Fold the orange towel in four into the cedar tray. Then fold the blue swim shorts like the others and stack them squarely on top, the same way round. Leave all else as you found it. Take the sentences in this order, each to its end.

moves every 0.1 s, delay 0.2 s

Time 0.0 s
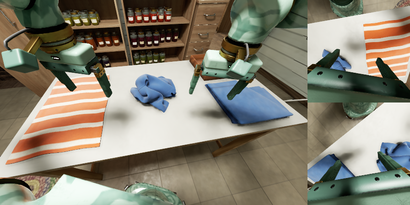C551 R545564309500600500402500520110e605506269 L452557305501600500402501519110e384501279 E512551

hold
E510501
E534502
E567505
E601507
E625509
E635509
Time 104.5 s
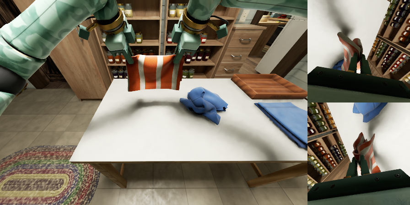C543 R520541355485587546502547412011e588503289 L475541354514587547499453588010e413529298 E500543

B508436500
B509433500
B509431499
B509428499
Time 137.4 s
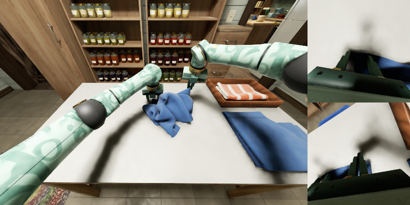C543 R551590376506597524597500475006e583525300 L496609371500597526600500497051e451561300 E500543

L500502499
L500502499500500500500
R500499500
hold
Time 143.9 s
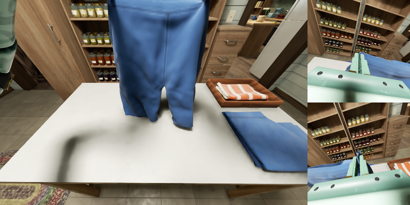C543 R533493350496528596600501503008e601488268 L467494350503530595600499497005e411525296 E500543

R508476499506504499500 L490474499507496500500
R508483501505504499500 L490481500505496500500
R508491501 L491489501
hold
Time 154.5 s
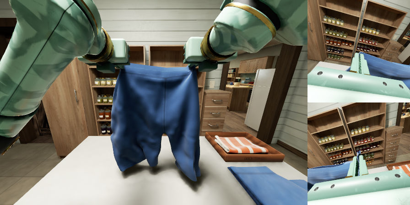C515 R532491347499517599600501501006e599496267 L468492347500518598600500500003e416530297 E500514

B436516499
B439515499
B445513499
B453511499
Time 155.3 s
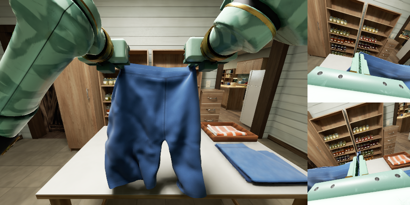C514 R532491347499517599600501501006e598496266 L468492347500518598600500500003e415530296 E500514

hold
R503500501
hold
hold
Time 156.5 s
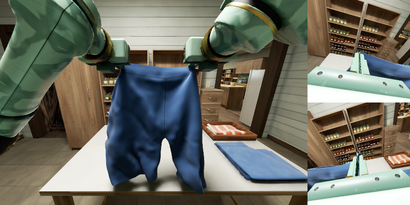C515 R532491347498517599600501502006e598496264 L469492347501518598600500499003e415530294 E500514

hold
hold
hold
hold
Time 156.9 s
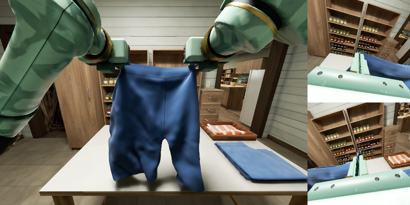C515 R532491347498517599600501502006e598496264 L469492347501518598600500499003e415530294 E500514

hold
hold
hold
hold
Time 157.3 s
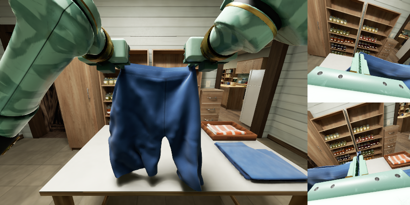C515 R532491347498517599600501502006e598496264 L469492347501518598600500499003e415530294 E500514

hold
hold
hold
hold
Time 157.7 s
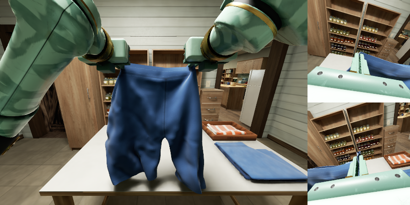C515 R532491347498517599600501502006e598496264 L469492347501518598600500499003e415530294 E500514

hold
hold
hold
hold
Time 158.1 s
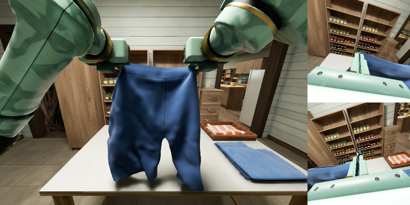C515 R532491347498517599600501502006e598496264 L469492347501518598600500499003e415530294 E500514

hold
hold
hold
hold
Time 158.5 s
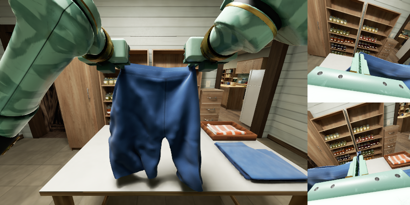C515 R532491347498517599600501502006e598496264 L469492347501518598600500499003e415530294 E500514

hold
hold
hold
hold
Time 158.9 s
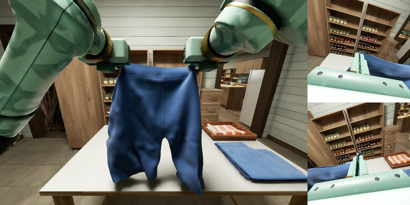C515 R532491347498517599600501502006e598496264 L469492347501518598600500499003e415530294 E500514

hold
hold
hold
hold
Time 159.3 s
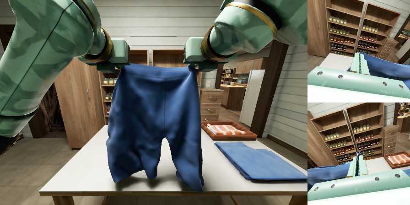C515 R532491347498517599600501502006e598496264 L469492347501518598600500499003e415530294 E500514

hold
hold
hold
hold
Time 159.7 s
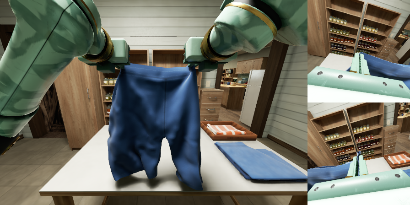C515 R532491347498517599600501502006e598496264 L469492347501518598600500499003e415530294 E500514

hold
hold
hold
hold
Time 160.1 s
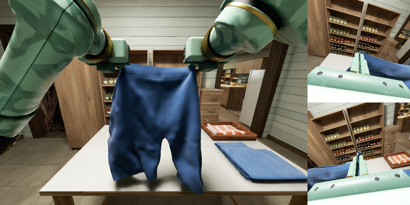C515 R532491347498517599600501502006e598496264 L469492347501518598600500499003e415530294 E500514

hold
hold
R501500489499501500500 L499499489499499500500
R501500477498501500500e505498493 L499499476498499500500
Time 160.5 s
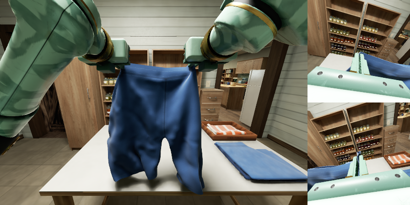C515 R532491347498517599600501502006e598496264 L469492347501518598600500499003e415530294 E500514

R501499462496501500500e508501494 L499498462497499501500
R500500455495500499500e508501493 L500499454496499501500
R500502455494500499500e506500493 L501500454495499501500e482458472
R500502459494501499500e503500495 L500501458495499500500e482456467
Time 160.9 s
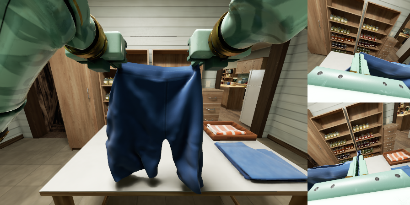C515 R532491336498520598600501502006e600496262 L469492336501521598600500499003e413526292 E500514

R500503464494501500500e501500497 L499501463494499500500e487465470
R499505471494501500500e500498496 L499503470494499500500
R500507480494501500500e499497497 L500505479493499500500
R500510485493500499500e499499501 L500507485493499500500
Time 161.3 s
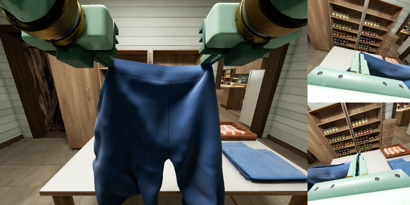C515 R532492322498526596600500502006e603496260 L469493321500526597600500500003e407510281 E500514

R500518490491500499500e500504507 L500517490491500500500
R500528492490500500500 L500527492491500500500
R500537494490500500500 L499537494490500501500
R500542495490500500500 L499542494490500501500
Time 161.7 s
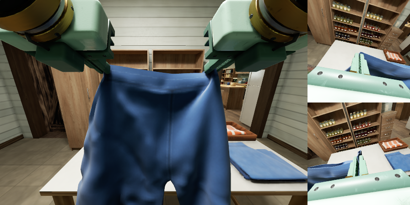C515 R532497315499536593600500502006e603497260 L469497314499536593600500501003e405505275 E500514

R501544496490500500500 L500544495490500500500
R501543497490500500500 L500544497490500500500e496512507
R500541499491500500500 L499541499491499500500e498514510
R500539500492501500500 L499539501492499500500
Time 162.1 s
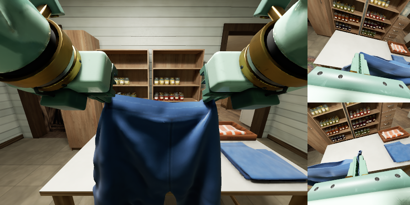C515 R532516313498550587600500502006e604501264 L470516312500550587600500501003e402507275 E500514

R500537502492501499500 L500537502492500500500
R500537503492500499500 L500537503492500500500
R500537505492500500500e501512510 L500537505493500500500
R501537506493500500500 L500537506493500500500
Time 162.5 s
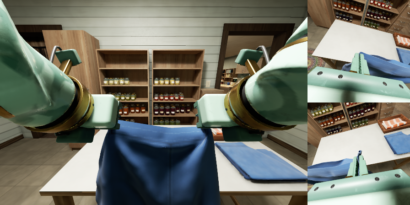C515 R532533314499560580600500501006e605506270 L470533313499560580600500501003e401514279 E500514

R501535507493500500500 L499535507492500500500
R500534507493500500500 L499533508493500500500
R500533509494500500500 L500532509494500500500
R500531511495500500500 L500532511495500500500
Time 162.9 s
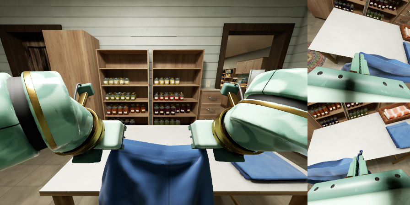C515 R532549316499568573600500501006e605512275 L469549316499568573600500501003e400523284 E500514

R500530515496500500500 L500530515496500500500e500532510
R500529519497500500500 L500529519497500500500e501536510
R500528523497500500500 L500528523498500500500
R501527526497499500500 L500528525498500500500
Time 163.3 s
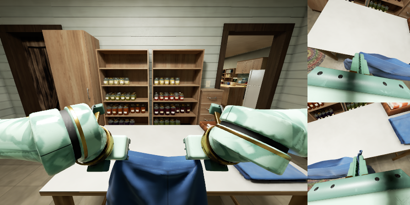C515 R532562322499573568600500501006e605520280 L469562321499573568600500501003e400534288 E500514

R501526528497499500500 L500526528497500500500
R500526529497500500500 L500525529497500500500
R500524530497500500500 L500524530498500499500
R500523530497500500500 L500523530498500499500
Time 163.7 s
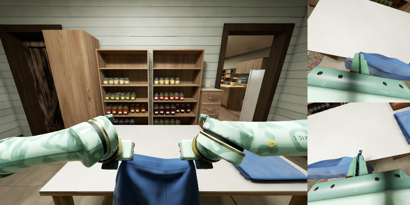C515 R532574333499576564600500501006e604528285 L469574332499577564600500501003e401549291 E500514

R500521530498500500500 L500521530498500500500e509529502
R500520530497500500500 L500520530497500500500e511526502
R500519530497500500500 L500519530497500500500e511521502
R500518530497500500500 L500518530497500500500
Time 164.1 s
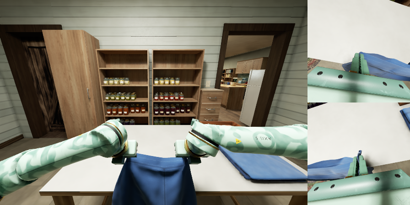C515 R531583344499579561600500501006e601535289 L469583343499579561600500501003e404561292 E500514

R501517531497500500500 L500517531497500500500
R501516533496500500500 L501517532497500500500
R500515534497499500500 L501516533497500499500
R499514534497499500500 L500514534497500499500
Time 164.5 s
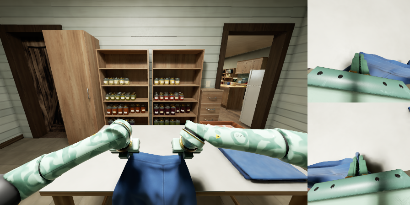C515 R531593358499583556600500501006e596541293 L469593358499583556600500501003e409568293 E500514

R500512531497500500500 L500511531498500500500
R500509528498500500500 L501509527498500500500
R500506522499500500500 L501506521
R500503515 L500503515500500500500
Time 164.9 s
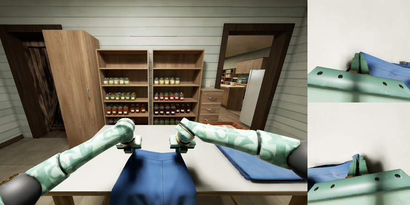C515 R531600372500586551600500501006e589546297 L469600371499586551600500501003e417570296 E500514

R500501508500500500500 L500500508
L501498503
hold
hold
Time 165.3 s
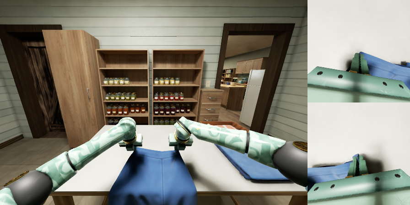C515 R531601377499587550600500501006e583548299 L469602376499587550600500501003e422570297 E500514

hold
E500504
E500524
E500555
